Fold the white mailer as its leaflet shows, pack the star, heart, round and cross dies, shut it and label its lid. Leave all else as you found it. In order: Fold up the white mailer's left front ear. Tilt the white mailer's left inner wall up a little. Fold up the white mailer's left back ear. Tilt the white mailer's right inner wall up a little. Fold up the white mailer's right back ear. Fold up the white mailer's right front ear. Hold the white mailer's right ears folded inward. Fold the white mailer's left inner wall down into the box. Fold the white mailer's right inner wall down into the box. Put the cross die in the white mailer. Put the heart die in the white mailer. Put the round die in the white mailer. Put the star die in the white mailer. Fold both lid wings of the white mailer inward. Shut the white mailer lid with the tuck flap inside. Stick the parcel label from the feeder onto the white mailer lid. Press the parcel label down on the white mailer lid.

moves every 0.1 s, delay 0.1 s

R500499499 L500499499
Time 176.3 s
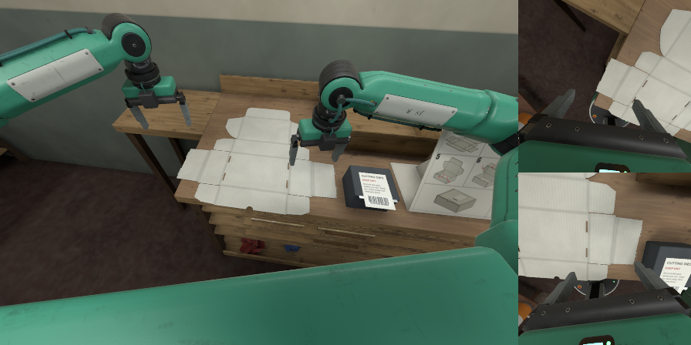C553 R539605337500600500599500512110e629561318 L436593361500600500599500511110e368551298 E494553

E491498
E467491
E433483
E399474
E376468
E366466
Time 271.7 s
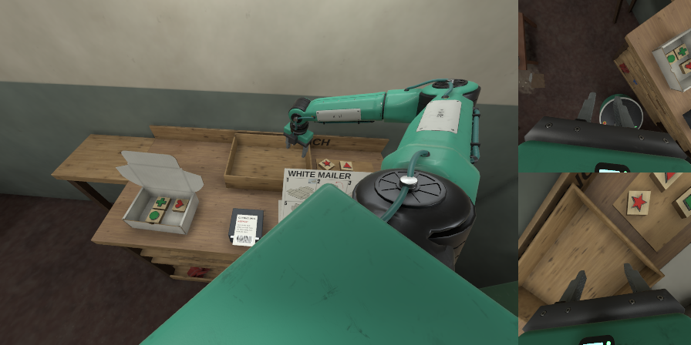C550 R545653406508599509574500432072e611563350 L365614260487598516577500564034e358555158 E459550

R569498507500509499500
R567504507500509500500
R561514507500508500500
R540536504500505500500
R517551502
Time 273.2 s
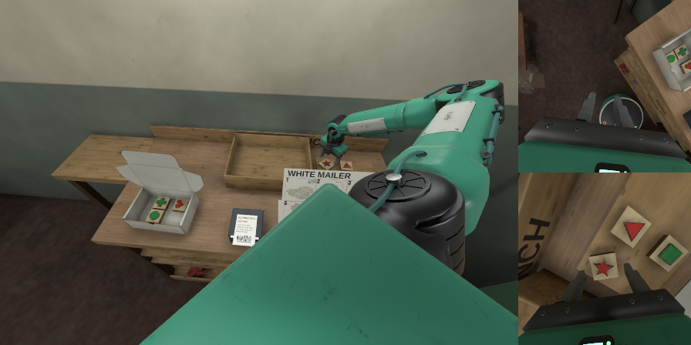C550 R585677411510599507560500420072e616562346 L365614260487598516577500564034e358556159 E459550

R500511498
R500503499500500500500
R500501498500499500493
R500496498
R501472498
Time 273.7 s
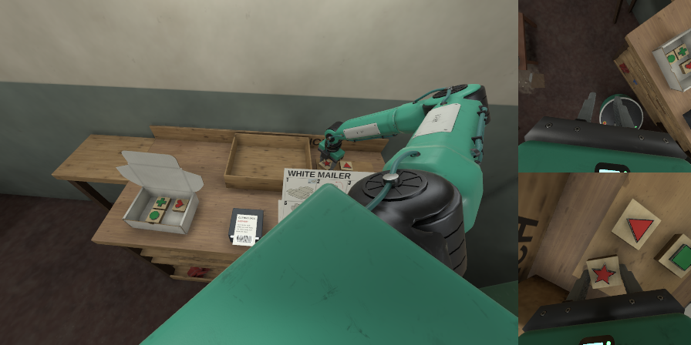C550 R585683412510599508560500420056e614565348 L365614260487598516577500564034e358556159 E459550

R501444499
R495430497
R484435495499499500500
R462457494499495500500
R442479493500492500500
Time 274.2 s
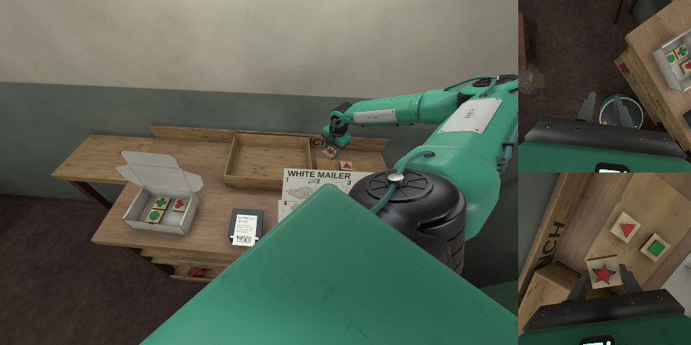C550 R582658411510599508561500420055e622555340 L365614260487598516577500564034e358556159 E459550

R431495492500491500500
R429499491500491500500
R430501489500491500500e471517528
R431501488500491500500e468514528
R432500486500490501500
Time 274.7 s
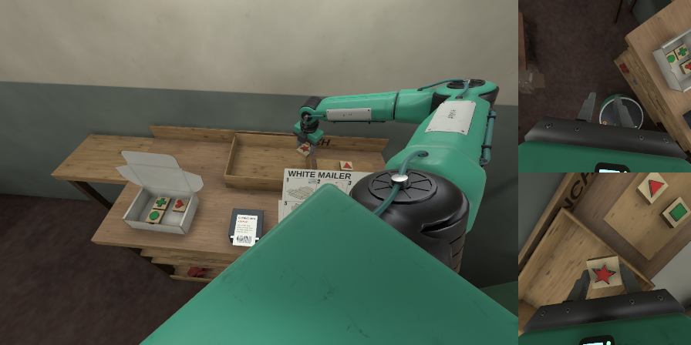C550 R549654406509599509572500431055e613562349 L365614260487598516577500564034e358556158 E459550

R433501481500490501500
R435501475500491500500
R437502469500490500500
R442502462500489500500
R446502456500488501500
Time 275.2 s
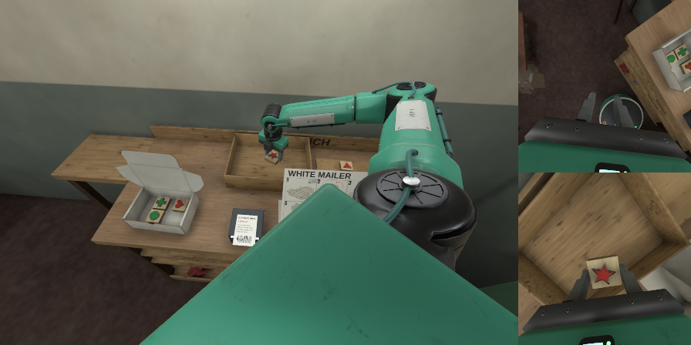C550 R513654395507599510583500445055e594570361 L365614260487598516577500564034e358555158 E459550

R451502451500488501500e464511514
R455502447500489500500
R458502444500489500500
R459503443500489500500
R459503444500489500500
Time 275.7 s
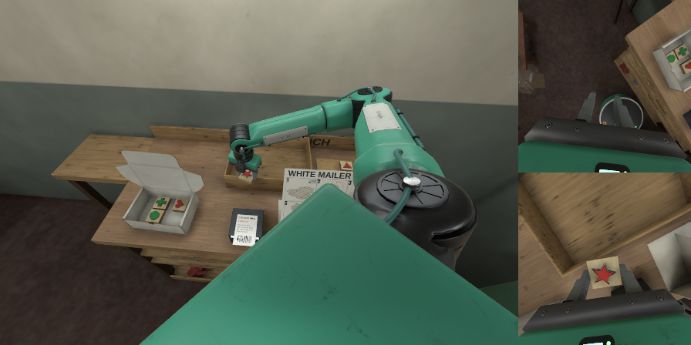C550 R488656369504599512593500463055e576577368 L366614260487598516577500564034e358555159 E459550

R457503446499489500500
R452503452499490500500e440515504
R445504460500491501500e434513500
R438504472500494501500
R435505483500496500500
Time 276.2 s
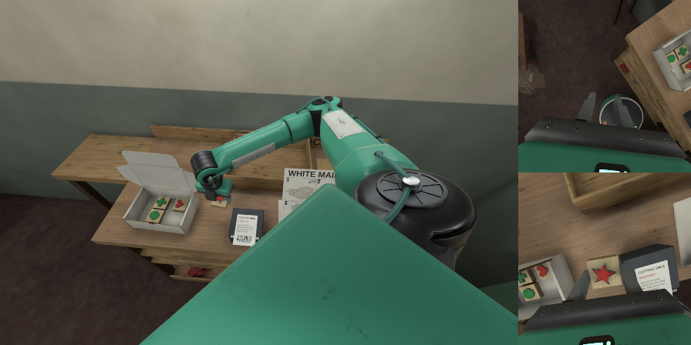C550 R463658343502599512598500482055e546585371 L366614260487598516577500564034e358555159 E459550

R433505491500497500500
R432505496500498501500
R431504498500498501500
R436504498500498501500
R461502499
